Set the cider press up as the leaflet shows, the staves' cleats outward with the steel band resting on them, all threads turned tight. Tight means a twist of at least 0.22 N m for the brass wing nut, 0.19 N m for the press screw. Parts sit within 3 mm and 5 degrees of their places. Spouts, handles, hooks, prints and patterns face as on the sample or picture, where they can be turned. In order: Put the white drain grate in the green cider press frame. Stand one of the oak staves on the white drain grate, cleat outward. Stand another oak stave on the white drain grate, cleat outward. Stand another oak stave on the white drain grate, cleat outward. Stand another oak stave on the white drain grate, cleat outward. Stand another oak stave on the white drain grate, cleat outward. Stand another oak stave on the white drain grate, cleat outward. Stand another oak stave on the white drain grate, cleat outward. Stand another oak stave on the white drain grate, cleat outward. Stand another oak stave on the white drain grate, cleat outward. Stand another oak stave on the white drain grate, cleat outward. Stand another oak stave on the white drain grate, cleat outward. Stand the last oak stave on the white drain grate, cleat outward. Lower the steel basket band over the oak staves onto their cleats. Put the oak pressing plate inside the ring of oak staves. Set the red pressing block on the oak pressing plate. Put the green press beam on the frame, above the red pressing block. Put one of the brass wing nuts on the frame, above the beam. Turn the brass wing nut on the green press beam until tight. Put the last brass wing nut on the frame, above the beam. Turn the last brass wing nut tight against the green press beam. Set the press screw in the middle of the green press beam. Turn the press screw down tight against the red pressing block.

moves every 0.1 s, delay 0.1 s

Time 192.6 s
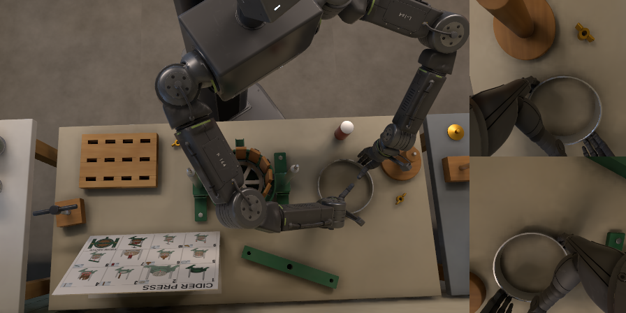C578 R582813284553552566467585459081t513469589i518613587m503615588r490611587l474606569e501732266 L597813300438552442462415464081t512531589i518387587m503385588r490388587l474395570e627726376

R503468504i500491507m501489507e495478491 L495467497i500509507m501510506e506481508
R502456505m501488507e493470488 L495456497i500510507m501511506
R502450506i500490507m501487507e494468489 L495450498m500512507r499501501
R502447506i500490507m501486507e493468490 L495448497i500511508m500513507
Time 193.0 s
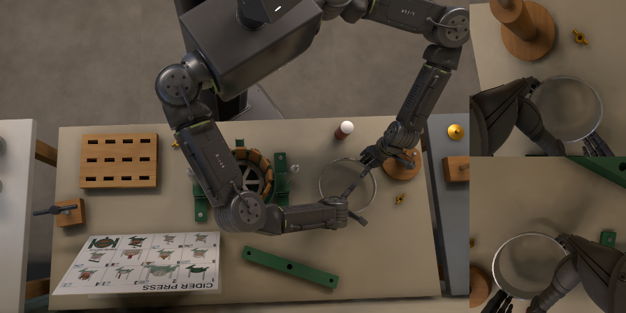C578 R582803283554553566467585459081t513469589i518613588m503615589r490611587l474606569e499723263 L597803300438553442462415463081t512531589i518387587m503386589r490389588l474395570e629719379

R503446506i500489507m502485507 L495447497
R503446505 L494447497i500511508m501513507
R502446506i499489507m501485507 L494446497i501512508m501514507r501500500
R502446506i499489508m501485508 L494446497
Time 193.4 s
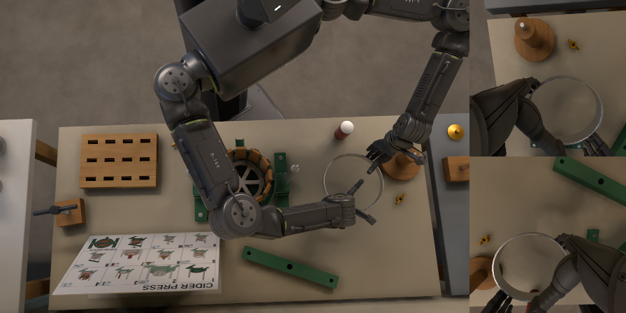C578 R582787283553553566467585459081t513469589i518612588m504613589r490611588l474606569e497712260 L597787300439553442462415463081t513531589i517388588m503387589r489390588l474395570e630711384

R502447506i499489508m501484508e492472497 L494446496m501514507r501499500e502489508
R503447506i499488508 L494446496i500513508m501514507e500480510
R503447506 L494446497m501515507
R503446507m501484508 L494446497
